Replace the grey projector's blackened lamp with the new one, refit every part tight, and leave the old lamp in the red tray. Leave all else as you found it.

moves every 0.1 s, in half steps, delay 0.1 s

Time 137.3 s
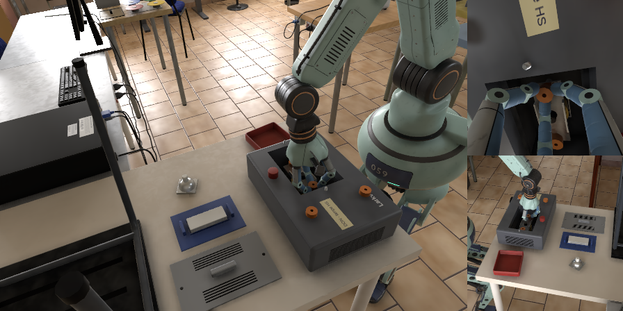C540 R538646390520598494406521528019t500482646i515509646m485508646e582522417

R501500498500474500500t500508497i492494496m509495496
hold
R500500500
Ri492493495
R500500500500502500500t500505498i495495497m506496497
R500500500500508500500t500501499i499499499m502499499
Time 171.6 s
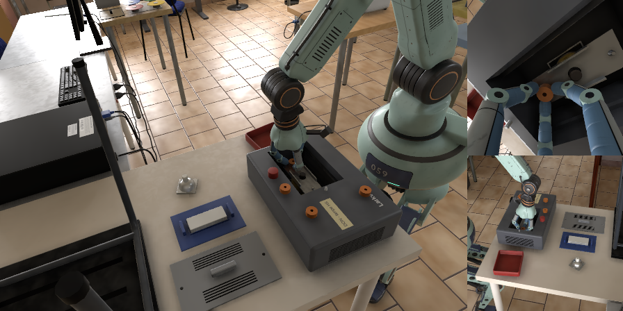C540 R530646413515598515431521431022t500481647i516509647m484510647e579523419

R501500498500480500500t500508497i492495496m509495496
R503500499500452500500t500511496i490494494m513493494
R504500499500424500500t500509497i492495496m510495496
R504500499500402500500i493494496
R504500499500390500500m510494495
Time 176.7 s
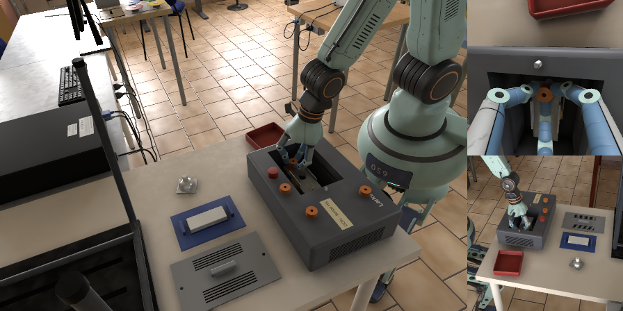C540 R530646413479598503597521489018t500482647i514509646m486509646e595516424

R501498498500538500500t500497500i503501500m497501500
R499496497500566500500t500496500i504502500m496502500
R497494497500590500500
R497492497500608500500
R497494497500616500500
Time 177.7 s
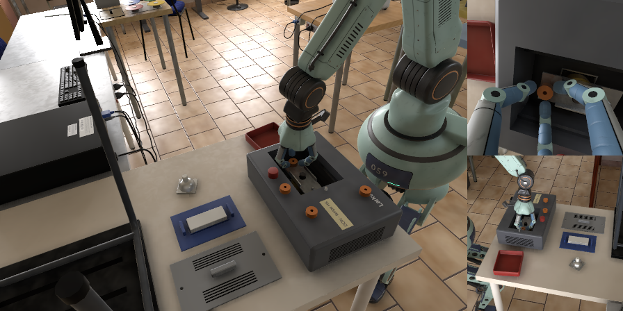C540 R530645412500598521503521402029t500477647i519511647m481511647e585520419

R497506501500586500500t500505500
R497506501500558500500t500505500
R500504500500532500500t500500499i496497500m505497500
R500502500t500503499i498499499m503498499
R500500500500494500500t500507497i493496496m508495496
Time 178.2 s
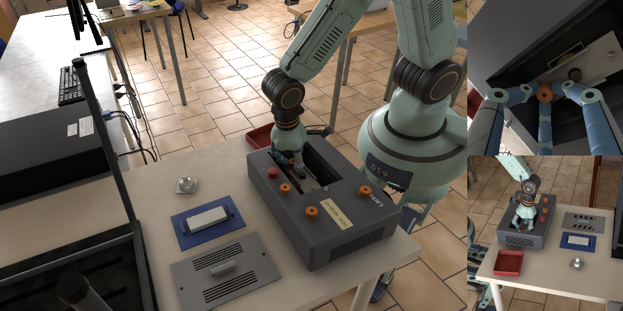C540 R530646413515598516431522431022t500481647i516509647m484509647e579523419

R500500500500480500500t500512495i488494493m513493492
R503500499500452500500t500512495i486492493m514492492
R503500499500424500500
R503500499500404500500
R504500499500390500500
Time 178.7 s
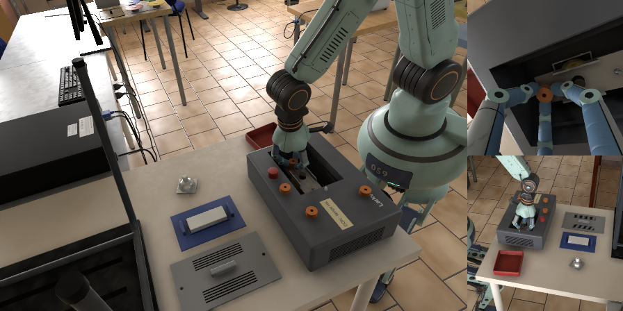C540 R530646413509598520458522412019t500482646i515509646m485509647e581522419

R504500501500386500500
R504500501500384500500
R504500501500384500500
R503500503500386500500
R503500503500392500500
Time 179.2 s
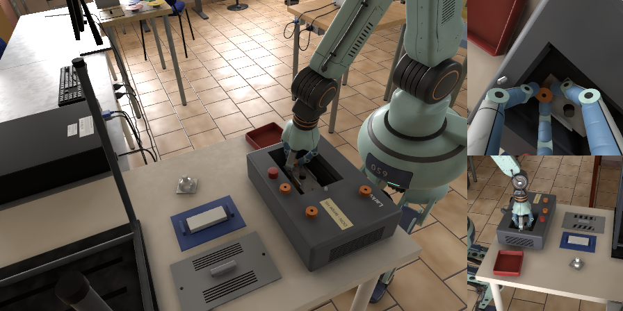C540 R530646413487598517559521422019t500482647i515509646m485508647e590518421

R501500503502400501500
R501500503502420501500
R499500502500444500500
R500500500500468500500
hold
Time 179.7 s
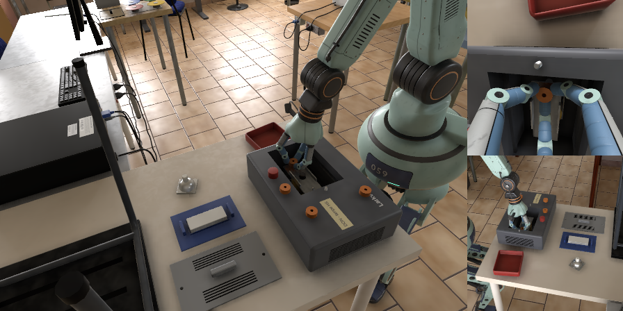C540 R530646413479598502597521490019t500482647i515509646m485508647e595516424

hold
hold
R500500500500506500500t500506498i494496497m507496497
R501500498500518500500t500501500i499500500m501500500
R501498498500540500500t500498500i502501500m498501500
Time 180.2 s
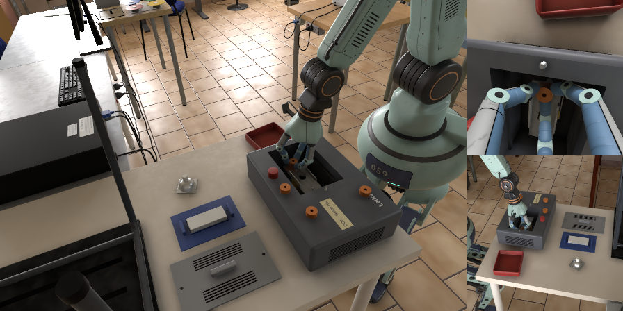C540 R530646413479598502598521493019t500482647i515509646m485509647e595516424

R499496497500566500500t500496500i503502500m496502500
R497494497501590498500
R497492497500608500500i503502500
R497494497500616500500m498501500
R496498499500616500500
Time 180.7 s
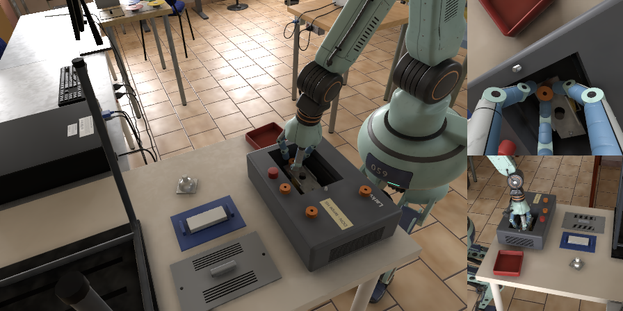C540 R530645413485598515570521432027t500477647i518510646m482511647e592517422

R496500499500618500500
R496502499500616500500m499500500
R496506501500614500500
R496508501500608500500t500506500i496498500m505497500
R496506501500586500500m505497500
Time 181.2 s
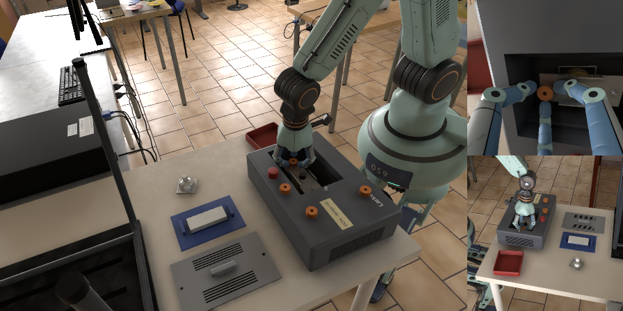C540 R530645413506598521471522407029t500477647i520511646m480511647e583521419

R497506501500560500500t500506500i496498500
R500504500500532500500t500501499i496497500m505497500
Rt500503499i499499500m502499499
R500500500499494502500t500507497i494497497m507496496
R500500500500480500500t500512495i490495494m512493493
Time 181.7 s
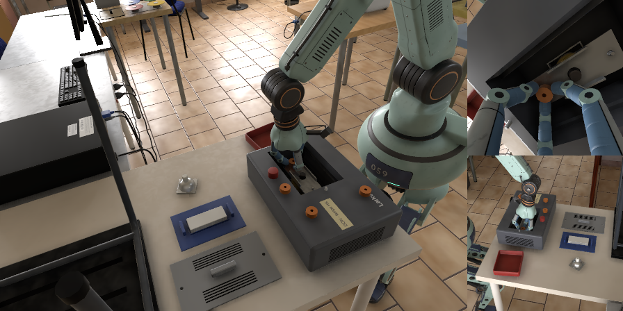C540 R530646413515598516430522431021t500480647i516509647m484509648e579523419

R503500499500452500500t500511496i490495495m511494495
R503500499500424500500t500510496m511494495
R503500499500402500500
R503500499500390500500m512493494
R503500499500386500500t500511495i489494494m513493493
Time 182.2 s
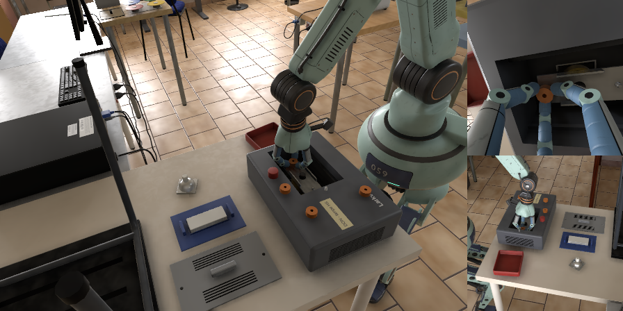C540 R530646413505598521477521405019t500482647i515509646m485509647e583521419

R504500501500384500500t500512494i488493493m514492492
R504500501500384500500i487493493
R504500501500386500500
R504500501500392500500
R501500503502398501500
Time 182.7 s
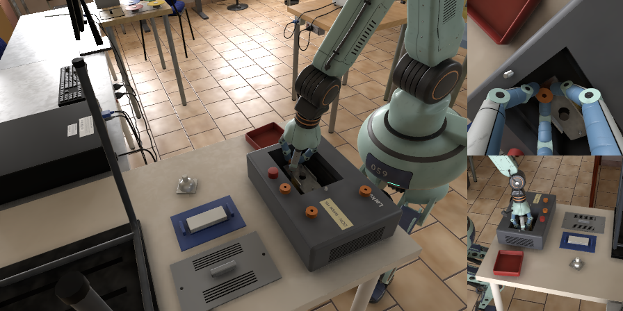C540 R530646413486598515567521428019t500482647i515508646m485508646e592517422

R501500503502420501500
R502498501500446500500t500509496i490496496m511494495
R500500500t500503499i497498499m504498499
R500500500500506500500t500499500i501500500m499500500
R501498498501538498500t500496500i503501500m497501500
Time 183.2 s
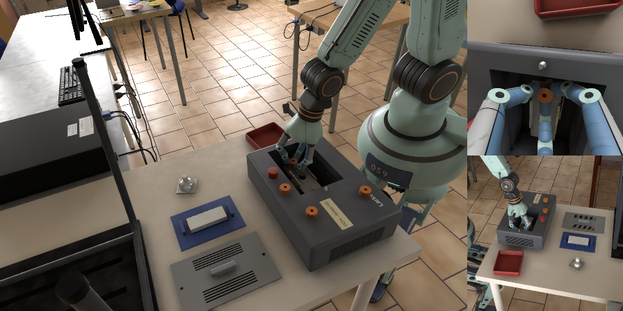C540 R530646413479598502597521492019t500482647i515509646m485509647e595516424

R499496496501566498500t500496500i504502500m496502500
R499494497500592500500
R499492497500610500500t500498500m498501500
R497494497500616500500i500501500m499501500
R494498498500618500500i500501500
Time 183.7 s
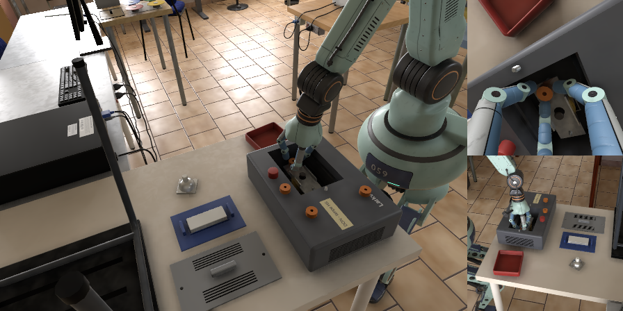C540 R530645413485598515571521432028t500477647i520510646m481511647e592517422

R494500498500618500500
R496502499500616500500
R496506501500614500500
R495508502500608500500t500506499i496498500m505497499
R497506501500586500500m505497499
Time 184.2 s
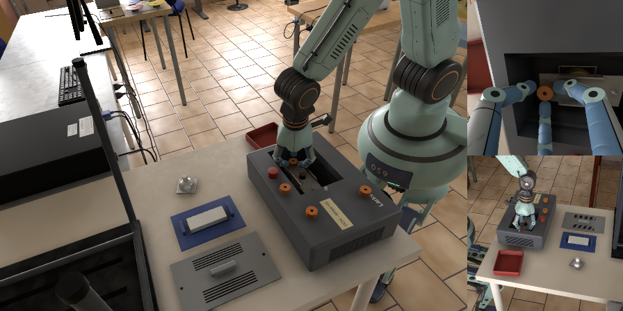C540 R530645412506598520471521407029t500477647i520511646m480511647e583521419

R499504502500560500500t500506500i496498500m505497500
R500504500500532500500t500501500i496498500m504498500
Ri499500500m501500500
R500500500500494500500t500505497i494497497m506497497
R500500500500480500500t500510495i490494494m511494494
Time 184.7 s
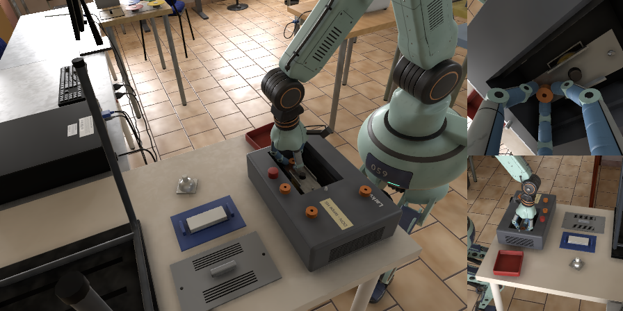C540 R530646413515598515430522431022t500480647i516509647m484509647e579523419

R501500498500452500500t500512494i486492492m514492492
R503500499500424500500i488493493
R503500499500402500500t500511495
R504498499500388500500m513494493
R504498499500386500500
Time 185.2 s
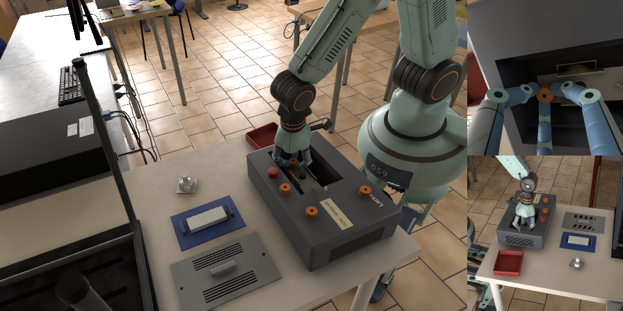C540 R530646413507598520467522408019t500482646i515509646m485508646e583521419

R504498499500384500500
R504500501500384500500
R504500501500386500500
R504498501500390500500
R503498503500400500500
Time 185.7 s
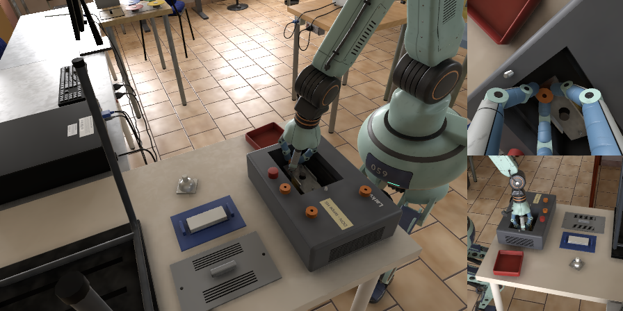C540 R530646413484598514574521436019t500482646i515508645m485508646e592517422

R501500503502422501500
R501498503502444501500
R502498501500470500500i489492494m514495493
hold
hold
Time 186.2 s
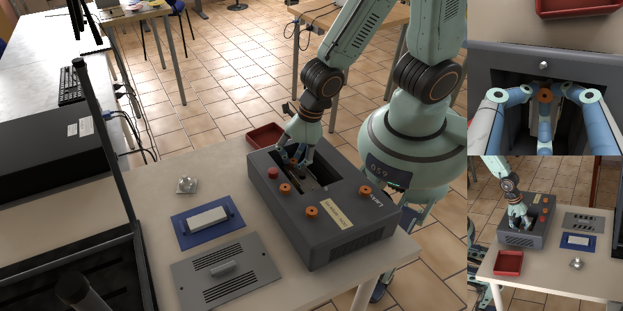C540 R530646413479598502598521494019t500482646i515509646m485508646e595516424

hold
R500500500500506500500t500506498i494496497m507497497
R500498500500516500500t500501500i499500500m500499500
R501498498500540500500t500498500i502501500m498501500
R501496498500566500500t500497500i502502500m497501500
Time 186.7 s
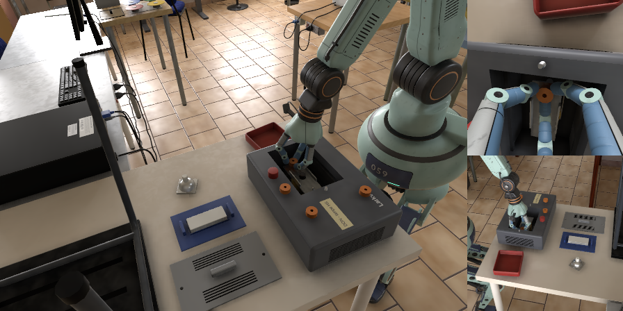C540 R530646413479598502597521491019t500481646i516508646m485509646e595516424

R499494497500590500500
R497492497500608500500
R495494496500616500500
R497496497500618500500i501501500m499501500
R496500499500616500500t500499500i502501500
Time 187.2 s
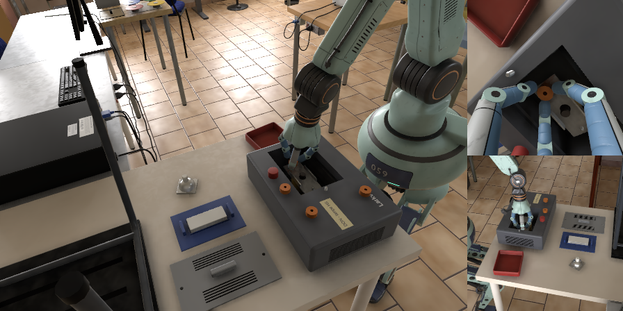C540 R530645413488598518554521418026t500478647i518510646m482510646e591517421

R496502501500614500500
R496506501500614500500m499501501
R496508501500610500500t500505500i497499501m504498501
R496508501500588500500
R497504501500558500500t500505500m505497500
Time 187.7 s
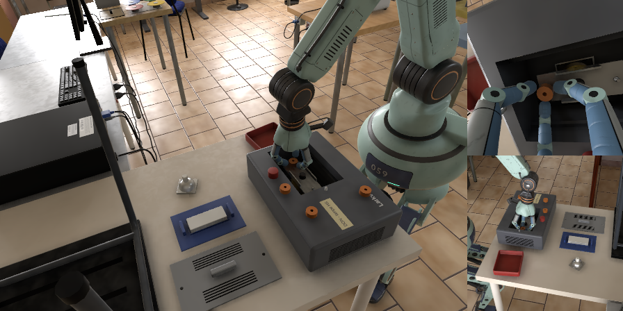C540 R530645413510598519453522415028t500478647i519511646m481511647e581522419

R500502500500530500500t500501500i495497500m506497500
Rt500500499i495497499m501499499
R501500498497494501500t500503499i498499499m503498498
R503500499497480501500t500508497i494497497m508496496
R503500499500454500500t500511496i491495495m513494494
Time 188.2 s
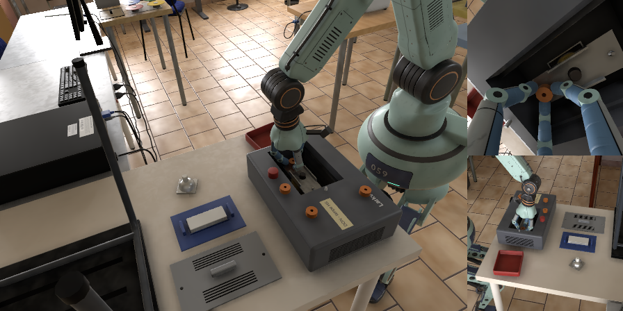C540 R529646413515598515432521430022t500479647i515509647m484508648e580523419

R503500499502426501500
R503500499500402500500t500510496i490493495m514494493
R504500499500390500500t500510495i490492494m514494493
R504500499500384500500t500512495i488492493m516493492
R506500500500384500500i488491493
